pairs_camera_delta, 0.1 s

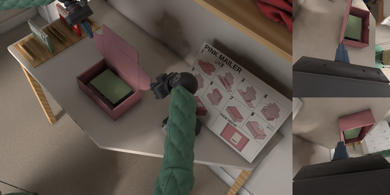R 29 -45 1255, -49 -2 87, -72 58 -39, 0. L -245 -277 1414, 50 81 30, -71 58 -39, 0. Base. Camera 1185, 0 -57 -82

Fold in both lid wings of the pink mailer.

R: position x=-10 y=+5 z=-3 rotation rx=+0.0 ry=-0.1 rz=+0.0 grip=+1 | L: position x=-5 y=+9 z=-5 rotation rx=-0.1 ry=+0.1 rz=+0.0 grip=+1 | base forward=+0 left=+0 turn_left=+0.0
